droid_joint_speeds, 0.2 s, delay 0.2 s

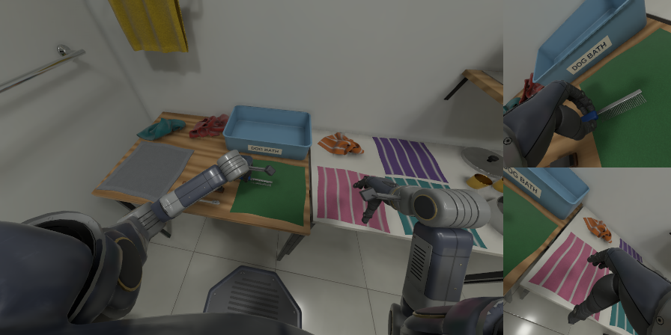R joints 74 28 -59 129 30 -102 9, 400 -281 143, 0 0 -100, 100 -2 0, 96, tips 15 -12 123, 21 106 124, 4 106 125, -13 107 122, -28 104 102. L joints 38 40 -78 106 12 -87 51, 488 100 60, 0 0 -100, -100 -3 0, 13, tips 15 -31 124, 24 -58 125, 6 -60 125, -10 -43 56, -22 -42 51. Torso joints 504. Base. Head 10 52. Camera 107 13 619, 61 11 -79, 17 -98 0

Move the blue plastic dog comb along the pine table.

[0.00, 0.00, 0.00, 0.00, 0.00, 0.00, 0.00, 0.00, 0.000, 0.000, 0.000, 0.000, 0.000, 0.000, 0.000, 0.000, 0.000, 0.000, 0.000, 0.000, 0.000, 0.000, 0.000, -0.47, -0.03, 0.02, -0.09, -0.13, -0.15, 0.30, 1.00, 0.000, 0.000, 0.000, 0.000, 0.000, 0.000, 0.000, 0.000, 0.000, 0.000, 0.000, 0.000, 0.000, 0.000, 0.000, 0.000, 0.000, 0.000, 0.00, 0.00, 0.00]
